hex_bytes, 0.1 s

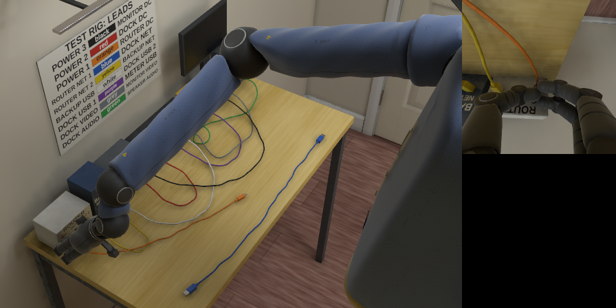R -417 1323 1035, -55 75 36, -54 0 -84, 0, tips 0 -8 157, 15 6 159, -15 8 159. Base. Camera 1370, 0 69 72, 100 0 0

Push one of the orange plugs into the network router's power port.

7E27FA818800800800FFF800800800800800800800800800800800800
